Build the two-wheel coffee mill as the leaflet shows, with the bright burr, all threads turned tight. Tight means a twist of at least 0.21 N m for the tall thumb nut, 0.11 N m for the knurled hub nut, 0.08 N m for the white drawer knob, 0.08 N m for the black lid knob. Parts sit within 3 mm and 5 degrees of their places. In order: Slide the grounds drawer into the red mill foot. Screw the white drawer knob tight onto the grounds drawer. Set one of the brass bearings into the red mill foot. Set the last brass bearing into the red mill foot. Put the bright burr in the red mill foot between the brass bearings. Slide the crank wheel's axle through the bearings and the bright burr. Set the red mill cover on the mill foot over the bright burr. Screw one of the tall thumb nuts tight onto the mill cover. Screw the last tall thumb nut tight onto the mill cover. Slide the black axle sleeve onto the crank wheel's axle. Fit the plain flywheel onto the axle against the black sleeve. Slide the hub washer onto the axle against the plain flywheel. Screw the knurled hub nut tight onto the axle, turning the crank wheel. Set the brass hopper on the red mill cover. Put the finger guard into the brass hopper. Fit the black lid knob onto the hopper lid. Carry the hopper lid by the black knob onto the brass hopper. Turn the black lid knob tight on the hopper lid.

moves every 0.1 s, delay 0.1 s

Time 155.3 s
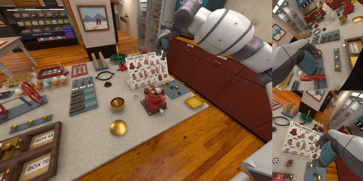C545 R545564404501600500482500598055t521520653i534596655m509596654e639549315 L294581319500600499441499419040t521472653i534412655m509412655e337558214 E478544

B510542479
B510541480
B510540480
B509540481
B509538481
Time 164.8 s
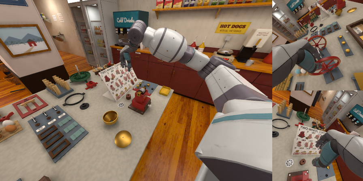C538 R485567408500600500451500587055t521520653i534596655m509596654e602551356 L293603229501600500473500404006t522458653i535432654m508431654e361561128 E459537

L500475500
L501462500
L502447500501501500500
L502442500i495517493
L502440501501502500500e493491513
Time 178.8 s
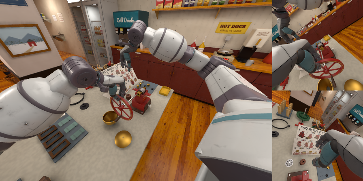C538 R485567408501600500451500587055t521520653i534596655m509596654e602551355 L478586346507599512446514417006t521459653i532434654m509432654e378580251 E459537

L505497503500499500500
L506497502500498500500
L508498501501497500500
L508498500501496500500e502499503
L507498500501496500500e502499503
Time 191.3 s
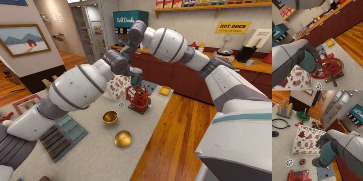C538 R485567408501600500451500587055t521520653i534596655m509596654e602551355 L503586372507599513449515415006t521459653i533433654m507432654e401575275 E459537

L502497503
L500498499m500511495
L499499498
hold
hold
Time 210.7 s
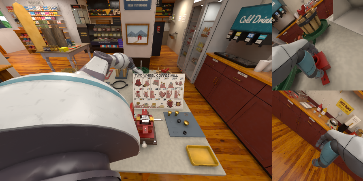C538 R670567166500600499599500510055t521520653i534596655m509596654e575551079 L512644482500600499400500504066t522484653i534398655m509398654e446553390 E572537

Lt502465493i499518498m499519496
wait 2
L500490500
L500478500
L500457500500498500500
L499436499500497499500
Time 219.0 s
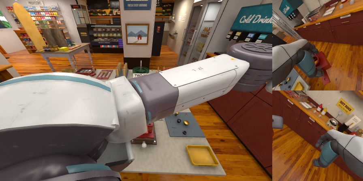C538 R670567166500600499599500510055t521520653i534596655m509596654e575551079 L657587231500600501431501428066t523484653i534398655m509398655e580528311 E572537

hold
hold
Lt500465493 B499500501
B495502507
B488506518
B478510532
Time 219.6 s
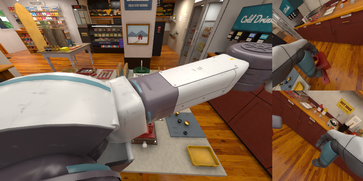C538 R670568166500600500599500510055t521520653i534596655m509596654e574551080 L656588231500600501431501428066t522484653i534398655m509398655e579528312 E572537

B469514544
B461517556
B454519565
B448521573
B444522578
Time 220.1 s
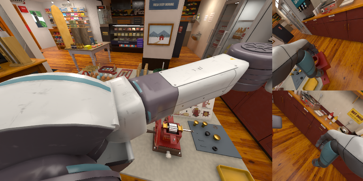C538 R670567166500600500599500510055t521520653i534596655m509596654e574551076 L657587231500600501431501428066t522484653i534398655m509398655e585528308 E572537

B442523582
B441523584
B441523584
B443522581
B447521576
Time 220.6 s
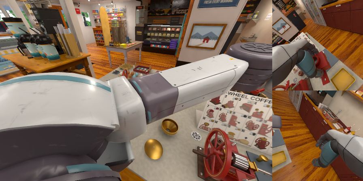C538 R670567166500600499599500510055t521520653i534596655m509596654e575551079 L657587231500600500431500428066t521484653i534398655m509398655e580528311 E572537

B452520569
B458518560
B465515550
B474511538
B483508526
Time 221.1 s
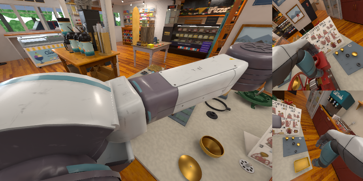C538 R670566166500600499599500510055t521520653i534596655m509596654e576551079 L657587231501600500431501428066t521484653i534398655m509398655e581528311 E572537

B492504513
hold
hold
hold
hold
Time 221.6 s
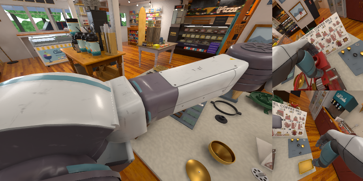C538 R670567166500600499599500510055t521520653i534596655m509596654e574551080 L657588231500600501431501428066t521484653i534398655m509398655e580528312 E572537

hold
Lt503465493m499519495
hold
hold
hold
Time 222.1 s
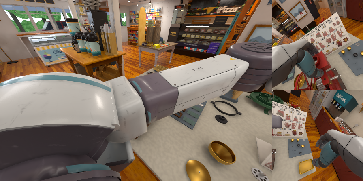C538 R670567166500600499599500510055t521520653i534596655m509596654e575551079 L657587231500600501431501428066t522484653i534398655m509398655e580528311 E572537

hold
E496500
E481500
E454500
E422500
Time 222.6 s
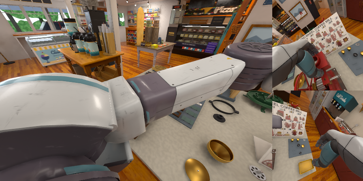C538 R672567172500600499599500514055t521520653i534596655m509596654e579551082 L656587236500600501433501425066t522484653i534398655m509398655e578528314 E570537

E390500
E363500
E342500
E330500
E328500
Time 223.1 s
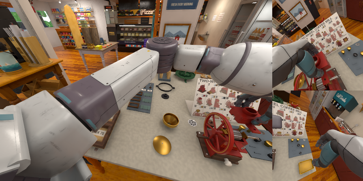C538 R667567296500600500567500574055t521520653i534596655m509596654e653551167 L614587335500600501496501400066t522484653i534398655m509398655e503528345 E531537

E335500
E351500
E374500
E404500
E439500
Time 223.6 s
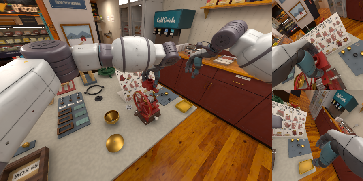C538 R583567387501600500505500600055t521520653i534596655m509596654e655551280 L517587384499600500561501421066t522484653i534398655m509398655e426528321 E491537

hold
hold
hold
hold
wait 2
L501497493
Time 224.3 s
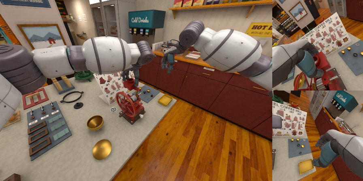C538 R557567399501600500489500599055t521520653i534596655m509596654e644551304 L493587385499600500573501432066t522484653i534398655m509398655e412528308 E482537

L503497485
L506498472500501500500
L508498462e491490495
L509503458e495481495
L508507463500501501500e496485496
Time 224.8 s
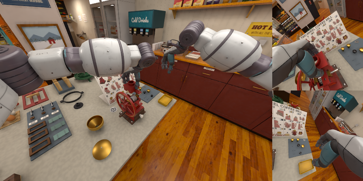C538 R557567399501600500489500599055t521520653i534596655m509596654e645551304 L495588373499600501572501431066t522484653i534398655m509398655e409525306 E482537

L505514477e498499499
L502516491e499508501
L499510500e500505501
Le499502500
Lt501465493
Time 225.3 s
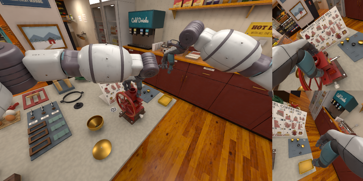C538 R557567399501600500489500599055t521520653i534596655m509596654e644551304 L496595366499600501572502430066t522484653i534398655m509398655e409527306 E482537

hold
hold
hold
L501498500499500500500
L501498501498500501500
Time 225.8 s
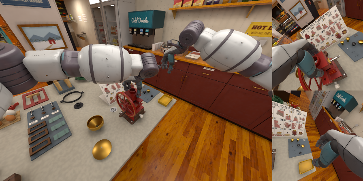C538 R557567399501600500489500599055t521520653i534596655m509596654e644551304 L496595366499600501572501430066t522484653i534398655m509398655e408527307 E482537

L501498501498500502500
L500499500e504496501
L500502499e503499501
L500503499e500500500
L500503499e502502501
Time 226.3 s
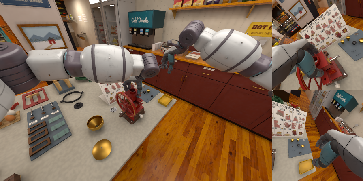C538 R557567399501600500489500599055t521520653i534596655m509596654e644551304 L496596366497600498572501430066t522484653i534398655m509398655e410527307 E482537

L500502500e502502501
L500502499e502502501
L500502499e499503500
L501502499e499503500
L500502499e502502501
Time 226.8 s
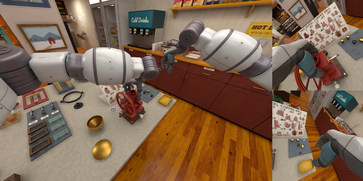C538 R557567399501600500489500599055t521520653i534596655m509596654e644551304 L496599366497600498572501430066t522484653i534398655m509398655e410529307 E482537

L500502499e500500500
L500502499e500500500
L500502500e500500500
Le500501500
L500497500
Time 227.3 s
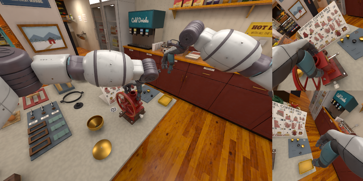C538 R557567399501600500489500599055t521520653i534596655m509596654e644551304 L496601366497600499572501430066t522484653i534398655m509398655e410530308 E482537

hold
hold
L500497499
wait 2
Lt500470495i499514499m500515497
L500500500t500487499i500506500m500507499
Lt500501500i500499500m499500500
Lm500499500
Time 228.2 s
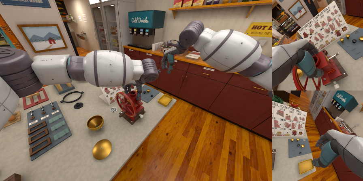C538 R557567399501600500489500599055t521520653i534596655m509596654e644552304 L496602366497600499572501430066t522485653i534398655m509398655e410530308 E482537

Li500499500
Lt500500499i500499500m500499500
Lt500501500i500498500m500498500
Lt500506500i500494500m500494500
Lt500509500i500492500m500492500
Lt500506500i500495500m500495499
Lt500502500i500499500m500499499
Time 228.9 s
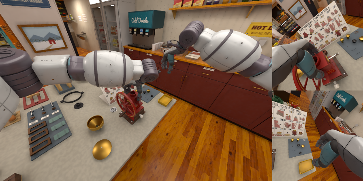C538 R557567399501600500489500599055t521520653i534596655m509596654e644552305 L496602366497600499572501430083t522494653i534390655m509390655e410530308 E482537

L500497500
L500491499i500502500m500501500
L500481500t500499500i500501500
L500470500e500479497
R497502501500498500500t500504500i500496500m500497500 L494462498e496468493
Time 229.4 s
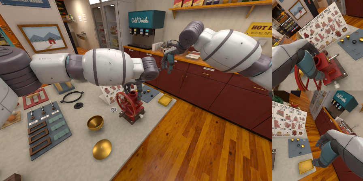C538 R557567399501600500489500599055t521520653i534596655m509596654e644552304 L496598366497600499572501430083t522494653i534391655m509390654e410529308 E482537

R492508504500496500500t500505500i500495500m500495500 L482459494500501500500e482467486
R483518510500491500500t500505500i500495500 L466460489500502499500e466468478
R471529517500485500500t500500499i500499500m500499500 L451461485499504499500e456458466
R462539522500479500500t500507499i500496500m500497500 L442462482499504499500e449462459
R457544524500477500500t500501500i500499500m500499500 L440462481500504500500e446474456
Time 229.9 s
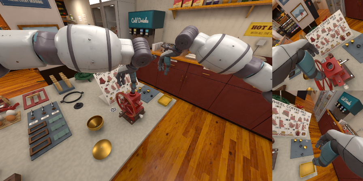C538 R551573403501600500477500597046t521525653i534591655m509592654e641554308 L484579363497600499570501428083t522494653i534391655m509391654e398512299 E482537

R458545525501476500500t500503500i500498500m500498500 L440465480500504500500e445488455
R457545526501476501500t501511499i499494499m500494499 L440470480500505500500e446493452
R457545526501476501500t500499500i501500500m500499500 L438479479499505499500e447499449
R456546526500476501500t500498500i500501500 L435486479499504500500e449502446
R456545526501476500500 L433494478500504500500e451508443
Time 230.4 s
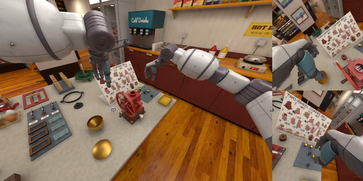C538 R528597417501600500437501577035t522531653i534587654m509587654e623567322 L451563352498600499563500422083t522494653i534391655m509391654e366505271 E482537

R457546526501476500500 L432500478500504500500e452515440
R460543524501477500500 L432505477500504499500e455521438
R465538522500480501500 L431506477500504499500e459527437
R472527517501485501500 L431505477500504500500
R482519511501490500500 L431506477500504500500
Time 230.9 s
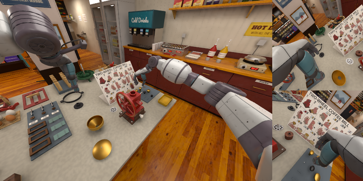C538 R508618430500600500412500547041t521527653i533589654m509589654e600576333 L417563342499600499557500418083t522494653i534391655m509391654e344516240 E482537

R490509506501494500500 L432505476500504500500
R497503502 L432505476500505500500e480522433
L432505476500505500500e485521435
L432505477500504500500e490519440
L435505478500503500500
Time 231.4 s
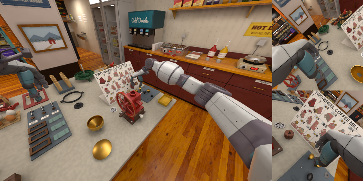C538 R504622432500600500409500541041t521527653i533589654m509589654e596577334 L382566331499600499550499413083t522494653i534391655m509391654e334527208 E482537

L441505481501503500500
L454504485501503500500
L469503490500502500500
L484501495
R501501501 L494500498
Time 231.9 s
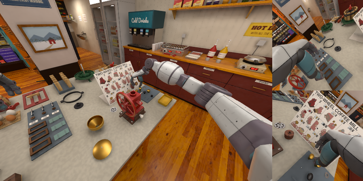C538 R504622432500600501409500541041t521527653i533589654m509589654e596577334 L359568324500600499546499411083t522494653i534391655m509391654e333534192 E482537

L499500500
hold
hold
hold
hold
R500505500
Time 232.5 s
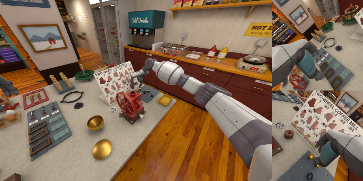C538 R504622432500600500409500541041t521527653i533589654m509589654e596577334 L358568324500600499546499411083t522494653i534391655m509391654e332534192 E482537

R500512499
R499521498
R499526498
R500526499
R500523500t500501500i500499500m500499500
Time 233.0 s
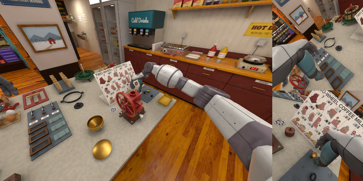C538 R504631431500600500409500541041t521527653i533589654m509589654e595581333 L358568324500600499546499411083t522494653i534391655m509391654e332534192 E482537

R500517500t500504500i500495500m500495500
R500511500
R500505500t500504500i500495500m500495500
R500502500500501500500t500503500i500495500m500495500
R500500499500500500500t500503500i500495500m500495500
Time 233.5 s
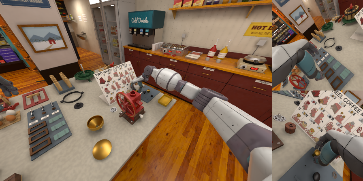C538 R504637431500600500409500541030t522532653i533582655m509583654e594584332 L358568324500600499546499411083t522494653i534391655m509391654e332534192 E482537

Rt500503500i500495500m500495500
Rt500503500i500495500m500495500
R500500501500501500500t500503500i500495500m500495500
Rt500503500i500495500m500495500
R500500500500500500500t499500500i500499500m500500499
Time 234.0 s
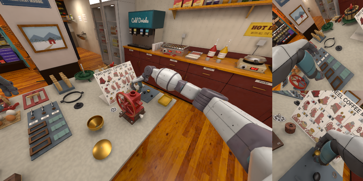C538 R504637432500600500409500542021t522535653i534576655m509576655e595584332 L358568324500600499546499411083t522494653i534391655m509391654e332534192 E482537

Rt500507499i500498499m500498499
Rt501514497i499495498m500495498
Rt502518495i499493497m499492497
Rt502516495i499492497
Rt502517495i498490497m499490496
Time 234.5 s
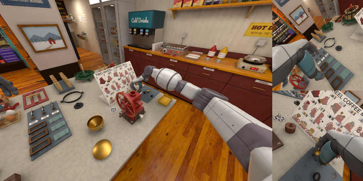C538 R504637431500600500409500541018t522537653i534576654m509576654e595584332 L358568324500600499546499411083t522494653i534391655m509391654e332534192 E482537

R499500500e503493502
Rm500491497e505484505
Re506478506
Re506477505
Re505477505
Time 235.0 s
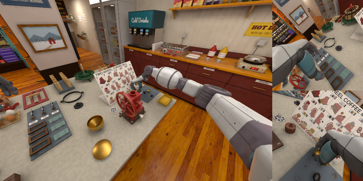C538 R504637431501600501409500541018t522537653i533575654m509575654e596579333 L358568323500600499546500411083t522494653i534391655m509391654e332534192 E482537

Re504477505
Re502477505
Re501478505
Re501480504
hold
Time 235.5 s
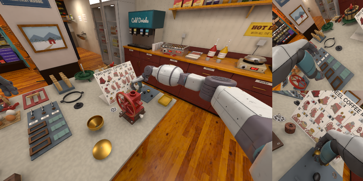C538 R504637431500600501409500541018t522537653i533575655m509575654e598567336 L358568323500600499546499411083t522494653i534391655m509391654e332534192 E482537

hold
R500501499
hold
hold
hold
R500494500
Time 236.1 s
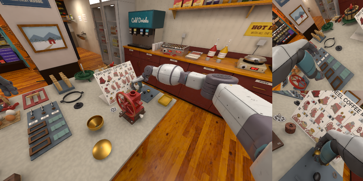C538 R504636431500600501409500541018t522537653i533575655m509575654e598565336 L358568323500600499546499411083t522494653i534391655m509391654e332534192 E482537

R500486500500499499500
R498473497500497500500
R496464491500492500500e503486501
R492460478500481500500e502487501
R488461466500471500500e499488502
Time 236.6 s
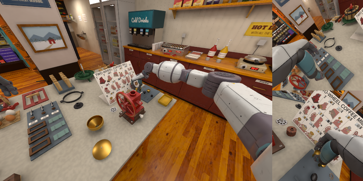C538 R503628429501600501407500537018t522537653i533575655m509575655e599561336 L358568323500600499546499411083t522494653i534391655m509391654e332534192 E482537

R486465458499465500500e496492503
R485464457499463500500e491491505
R485465457499462500500e487490506
R484464457499462500500
R484464456499463499500
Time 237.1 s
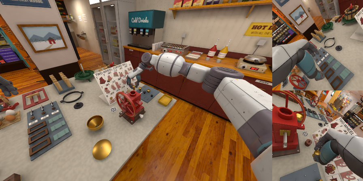C538 R496608409500600502403500475018t522537653i533575655m509575655e596555338 L358568323500600499546499411083t522494653i534391655m509391654e332534192 E482537

R484464456498463499500
R484464456498463499500e475485509
R484465457498463499500e473484509
R485468458499464499500e473485508
R487475462499467499500e474490507
